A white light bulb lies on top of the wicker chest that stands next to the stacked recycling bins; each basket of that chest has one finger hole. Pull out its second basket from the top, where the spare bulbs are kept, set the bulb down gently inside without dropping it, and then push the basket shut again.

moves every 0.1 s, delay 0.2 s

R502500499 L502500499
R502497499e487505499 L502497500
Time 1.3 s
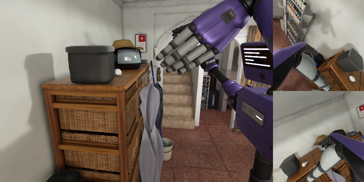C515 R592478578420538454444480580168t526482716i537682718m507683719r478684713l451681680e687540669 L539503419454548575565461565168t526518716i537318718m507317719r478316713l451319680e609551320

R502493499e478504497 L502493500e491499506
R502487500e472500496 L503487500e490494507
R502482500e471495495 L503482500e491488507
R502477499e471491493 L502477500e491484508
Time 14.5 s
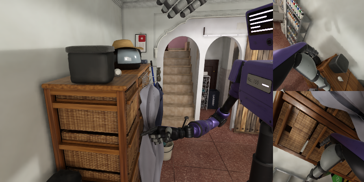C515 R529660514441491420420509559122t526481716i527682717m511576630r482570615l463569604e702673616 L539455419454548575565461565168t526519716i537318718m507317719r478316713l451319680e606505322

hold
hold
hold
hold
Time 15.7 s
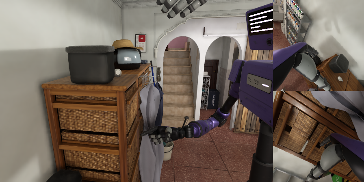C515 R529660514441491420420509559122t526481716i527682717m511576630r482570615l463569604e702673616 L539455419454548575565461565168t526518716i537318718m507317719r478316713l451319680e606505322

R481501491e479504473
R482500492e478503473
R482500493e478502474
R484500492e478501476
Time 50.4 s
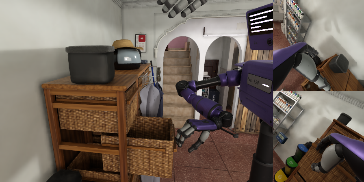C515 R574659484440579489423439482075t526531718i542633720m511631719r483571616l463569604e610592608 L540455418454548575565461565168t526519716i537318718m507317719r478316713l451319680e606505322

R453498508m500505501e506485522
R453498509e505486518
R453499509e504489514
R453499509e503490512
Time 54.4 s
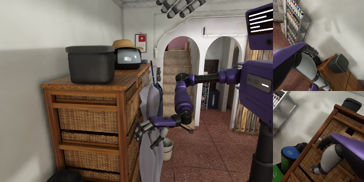C515 R516656495439578486424437484112t526516718i542648720m510660720r483571616l463569604e612576622 L539455419454548575565461565168t526519716i537318718m507317719r478316713l451319680e606505322

R538493492e498499495
R527496494
R514498496
hold
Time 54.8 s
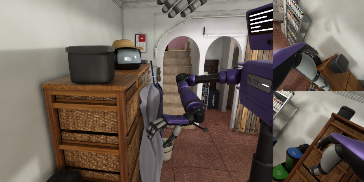C515 R535651491438577486424436484111t526513718i542649720m511651719r483571616l463568604e612577622 L540455418454548575565461565168t526519716i537318718m507317719r478316713l451319680e606505322

hold
hold
hold
hold
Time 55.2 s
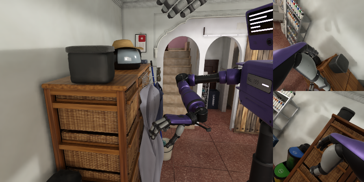C515 R538651491439578487424438483110t526514718i542649720m511651719r483571616l463568604e612577621 L539455418454548575565461565168t526519716i537318718m507317719r478316713l451319680e606505322

R503499499
hold
hold
hold
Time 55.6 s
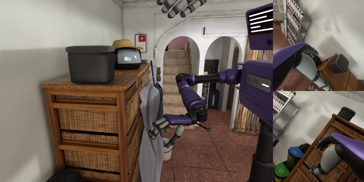C515 R538651490439578486424438483110t526514718i542649720m511651719r483571616l463568604e612576621 L539455418454548575565461565168t526519716i537318718m507317719r478316713l451319680e606505322

hold
hold
hold
hold
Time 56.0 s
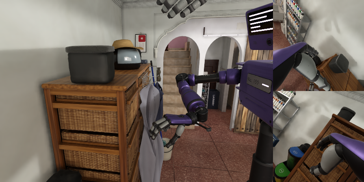C515 R539651490439578487423438483110t526514718i542649720m511651719r483571616l463568604e612576621 L539455418454548575565461565168t526519716i537318718m507317719r478316713l451319680e606505322

hold
hold
hold
hold
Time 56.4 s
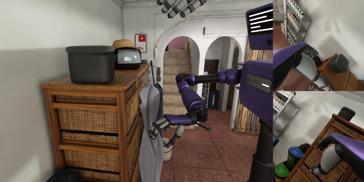C515 R539651490439578486423438483110t526514718i542649720m511651719r483571616l463568604e612576621 L539455418454548575565461565168t526519716i537318718m507317719r478316713l451319680e606505322

hold
hold
hold
hold
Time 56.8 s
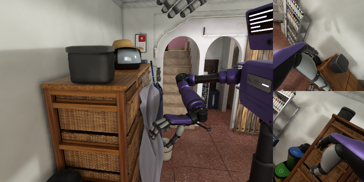C515 R539651490439578486423438483110t526514718i542649720m511651719r483571616l463568604e612576621 L539455418454548575565461565168t526519716i537318718m507317719r478316713l451319680e606505322

hold
hold
hold
hold
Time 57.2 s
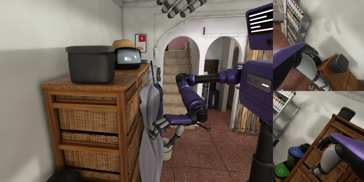C515 R539651490439578486423438483110t526514718i542649720m511651719r483571616l463568604e612576621 L539455418454548575565461565168t526519716i537318718m507317719r478316713l451319680e606505322

done
